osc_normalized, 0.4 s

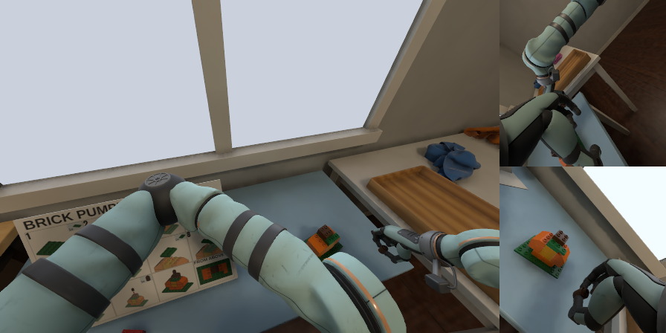R 386 -362 106, 0 0 -100, 97 26 0, 5, tips 15 25 90, 15 49 92, 6 37 56. L 248 -195 178, 0 0 -100, -30 96 0, 36, tips 13 -6 95, 13 -73 96, 5 -36 62. Base. Head -1 28. Camera 192 -4 566, 77 -1 -64, -1 -100 0

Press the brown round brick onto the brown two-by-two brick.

[0.217, 0.402, 0.098, 0.000, 0.003, 0.167, 1.00, 0.000, 0.000, 0.000, 0.000, 0.000, 0.000, 0.000, 0.000, -0.009, 0.000, 0.000, 0.000, 0.000, 0.000, 0.000, 0.10, 0.000, 0.000, 0.000, 0.000, 0.000, 0.000, 0.000, 0.000, 0.000, 0.000, 0.000, 0.000, 0.000, 0.000]
